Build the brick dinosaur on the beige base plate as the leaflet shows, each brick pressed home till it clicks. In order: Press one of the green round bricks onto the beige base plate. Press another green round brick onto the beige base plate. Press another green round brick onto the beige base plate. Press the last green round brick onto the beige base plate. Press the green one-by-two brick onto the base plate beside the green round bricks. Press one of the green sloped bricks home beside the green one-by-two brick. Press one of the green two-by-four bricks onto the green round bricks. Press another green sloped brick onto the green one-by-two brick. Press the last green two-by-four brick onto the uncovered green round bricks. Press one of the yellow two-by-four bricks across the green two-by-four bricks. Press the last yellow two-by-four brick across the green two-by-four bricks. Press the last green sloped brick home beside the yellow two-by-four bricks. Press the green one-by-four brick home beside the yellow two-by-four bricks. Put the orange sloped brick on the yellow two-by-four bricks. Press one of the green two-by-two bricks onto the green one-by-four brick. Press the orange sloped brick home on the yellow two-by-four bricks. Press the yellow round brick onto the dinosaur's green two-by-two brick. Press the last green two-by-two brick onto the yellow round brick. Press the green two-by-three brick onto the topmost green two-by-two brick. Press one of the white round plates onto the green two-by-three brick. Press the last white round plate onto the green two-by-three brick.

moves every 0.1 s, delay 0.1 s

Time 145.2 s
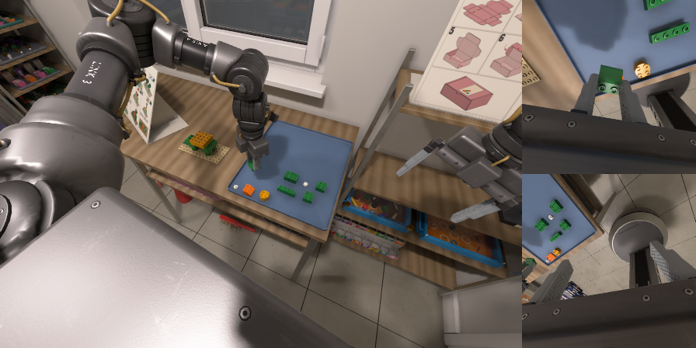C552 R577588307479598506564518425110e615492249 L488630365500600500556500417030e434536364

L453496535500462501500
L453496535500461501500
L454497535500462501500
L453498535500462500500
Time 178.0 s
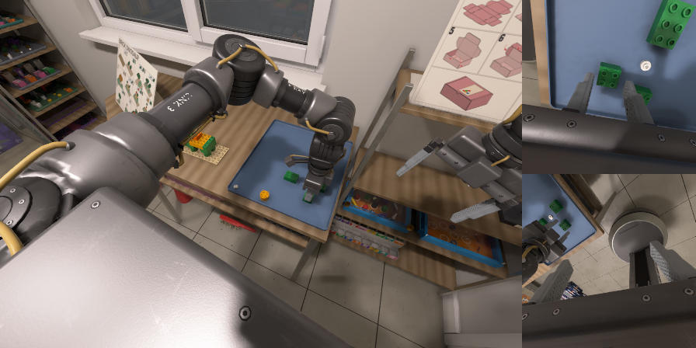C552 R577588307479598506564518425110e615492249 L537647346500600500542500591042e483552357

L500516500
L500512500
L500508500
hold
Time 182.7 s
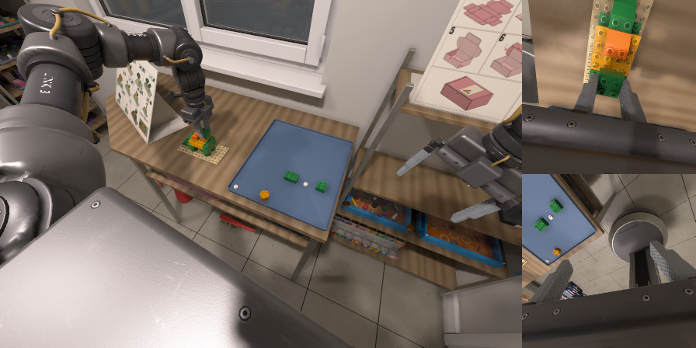C552 R577588307479598506564518425110e615492249 L444631401500600500542500591030e407540358

L501511499
L501511500
L500510500
L500508500
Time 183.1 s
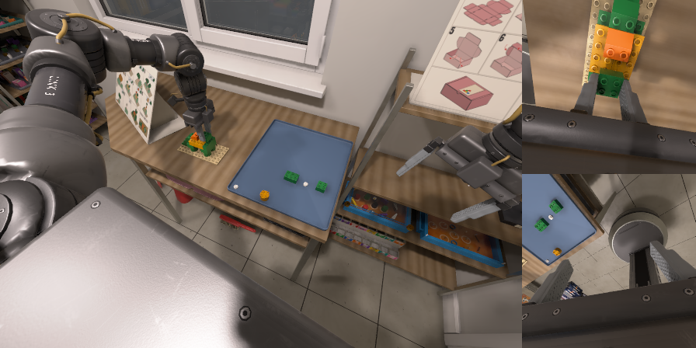C552 R577588307479598506564518425110e615492249 L444636401500600500542500591030e407542358

L500505500
L501504500e503498501
L500505500
L500508500
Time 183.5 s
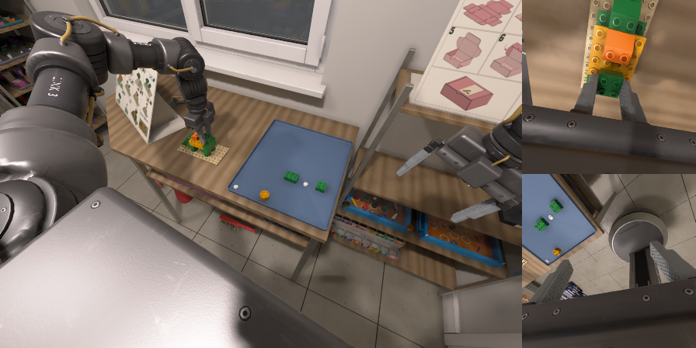C552 R577588307479598506564518425110e615492249 L444638401500600500542500591030e408543359

L500510500
L500511500
L500510500
hold
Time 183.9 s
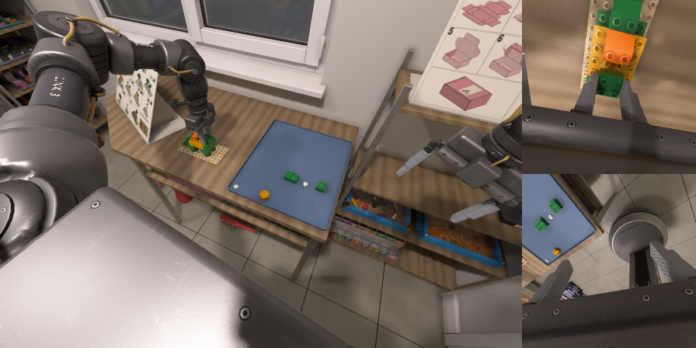C552 R577588307479598507564519425110e615492250 L444638402500600501542500591030e408543360

hold
L500505500
L500501499499500499513
L500500499
hold
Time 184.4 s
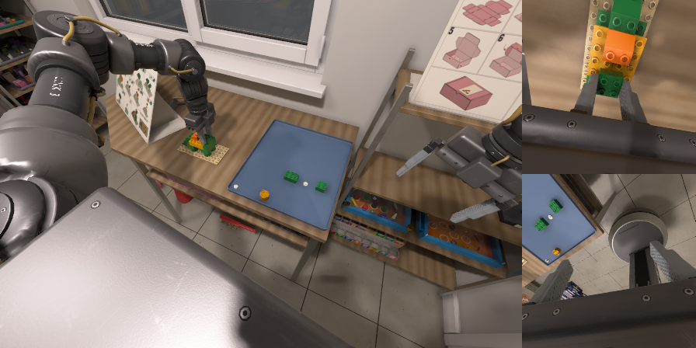C552 R577588307479598506564518425110e615492249 L444638401500600500542500591033e408543359

hold
L499498500
L495498503
L488498506
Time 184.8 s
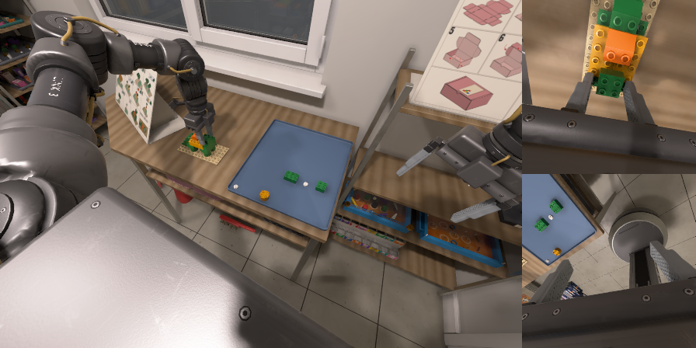C552 R577588307479598506564518425110e615492249 L444638401500600500542500591043e408543359

L481498509
L476499510
L478500510
L482502507
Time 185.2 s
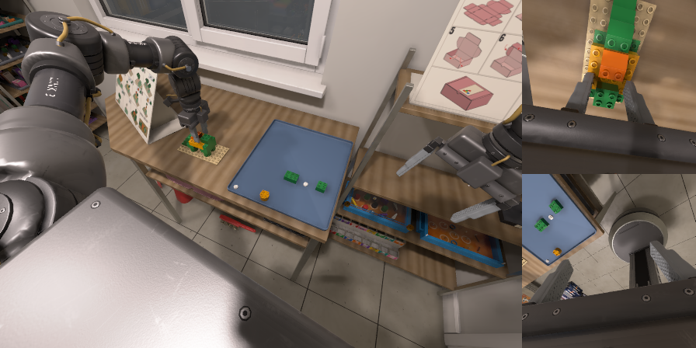C552 R577588307479598506564518425110e615492249 L438638404500600500542500591043e406543358

L490502505
L495502502
L499500501
hold
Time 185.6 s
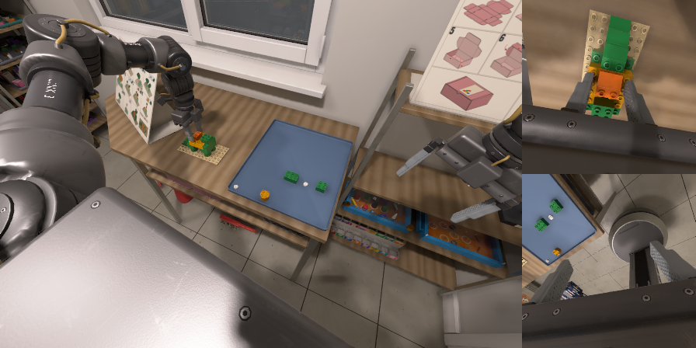C552 R577588307479598506564518425110e615492249 L433638406501600500542500591043e405544357

L500500500501500501460
L500500500500500500460
L500500500500500500460
L500500500500500500468
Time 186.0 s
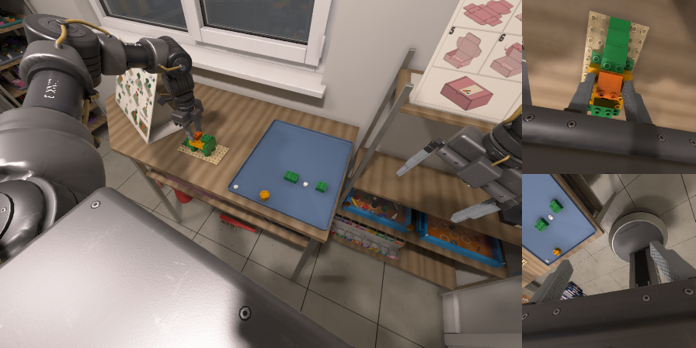C552 R577588307479598506564518425110e615492249 L433638406500600500542500591032e405544358

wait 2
L500501500
L500504500
L500507500
L500511500
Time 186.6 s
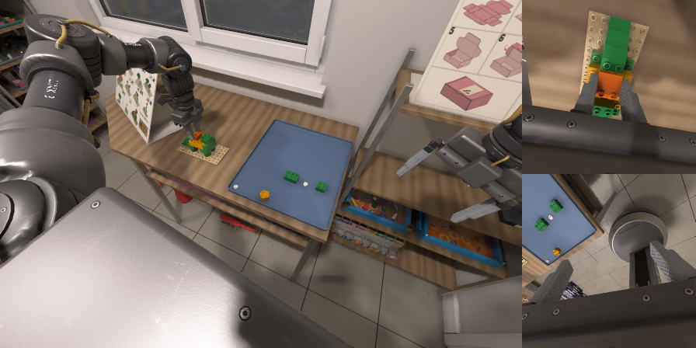C552 R577588307479598506564518425110e615492249 L432638406500600500542500591030e405544358

L500513500e498512500
Le498510500
hold
hold
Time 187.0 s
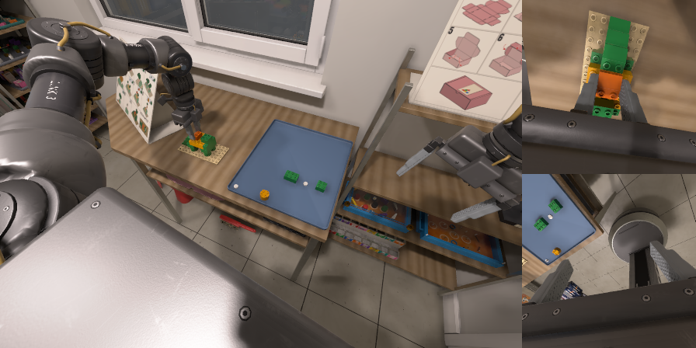C552 R577587307479598507564519425110e615492250 L432638407500600500542500591030e405545359

hold
L499517500
L499519500
L499520500
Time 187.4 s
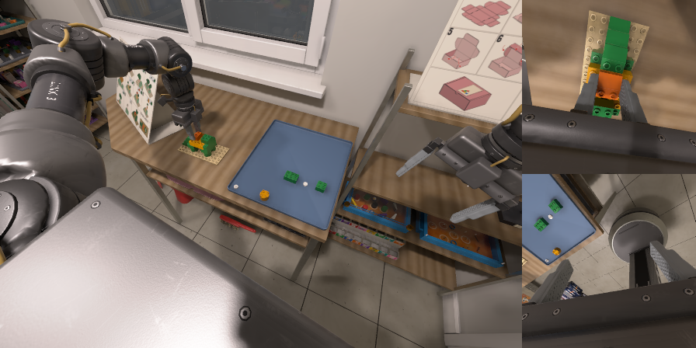C552 R577588308479598507564519425110e615492250 L432639407500600500542500591030e405546359

hold
hold
L500514500
L500508500
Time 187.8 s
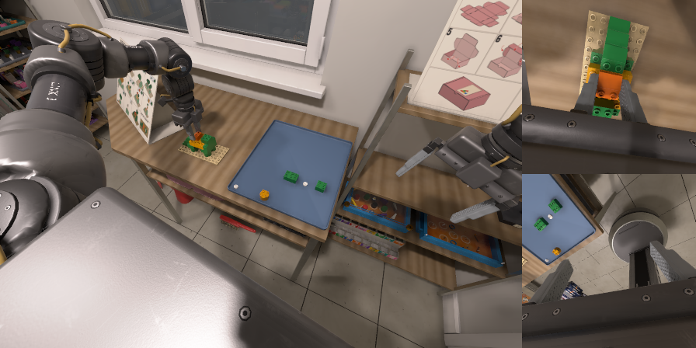C552 R577588308479598507564519425110e615492250 L432639408500600501541499591030e405546359

L500504499
L500501499499500500512
L500500500
hold
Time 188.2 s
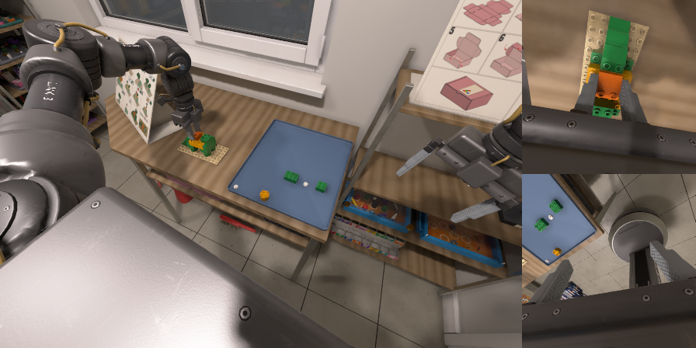C552 R577588307479598506564518425110e615492249 L433638406500600500541499591037e404545357

hold
L500498499
L500490499
L502482498
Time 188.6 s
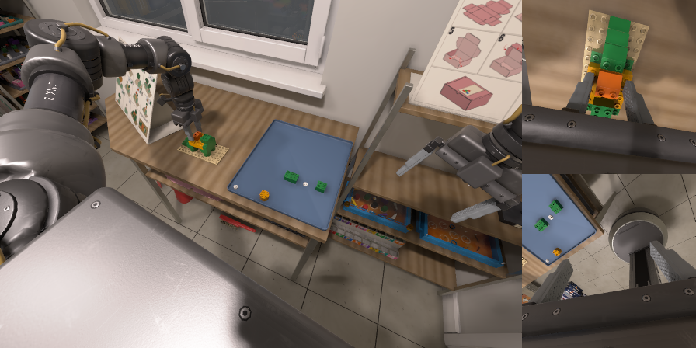C552 R577588307479598506564518425110e615492249 L433638406500600500541500591042e404545357

L512479489
L524481478
L536487468
L542493463
